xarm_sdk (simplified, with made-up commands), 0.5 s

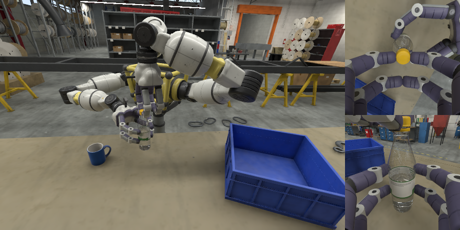R 579 345 189, 26 95 -17, 97 -26 1, 51, tips 29 -39 234, 29 38 234, -29 39 234, -29 -41 235. L 554 366 296, 0 -1 -100, -56 -83 1, 25, tips 29 26 211, 29 -24 212, -29 -11 206, -29 11 207. Camera 1066 813 631, -76 -47 -45, -54 84 3
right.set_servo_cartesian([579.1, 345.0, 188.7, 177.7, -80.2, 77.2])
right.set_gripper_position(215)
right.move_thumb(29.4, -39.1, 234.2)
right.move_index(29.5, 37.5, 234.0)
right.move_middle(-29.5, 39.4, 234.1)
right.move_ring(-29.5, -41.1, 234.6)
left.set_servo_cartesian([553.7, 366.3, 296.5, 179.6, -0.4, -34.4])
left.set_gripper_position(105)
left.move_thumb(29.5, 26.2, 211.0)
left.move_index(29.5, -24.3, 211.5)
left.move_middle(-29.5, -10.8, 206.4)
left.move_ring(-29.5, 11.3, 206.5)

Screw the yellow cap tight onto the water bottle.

right.set_servo_cartesian([579.3, 344.4, 189.5, 180.2, -80.4, 74.9])
right.set_gripper_position(152)
right.move_thumb(29.5, -22.4, 228.9)
right.move_index(29.5, 13.7, 226.9)
right.move_middle(-29.5, 14.3, 227.0)
right.move_ring(-29.5, -14.4, 226.2)
left.set_servo_cartesian([571.6, 378.7, 295.5, 180.0, 0.1, -74.4])
left.set_gripper_position(42)
left.move_thumb(29.5, 17.8, 206.9)
left.move_index(29.5, -10.3, 204.5)
left.move_middle(-29.5, -8.0, 205.2)
left.move_ring(-29.5, 8.6, 205.3)
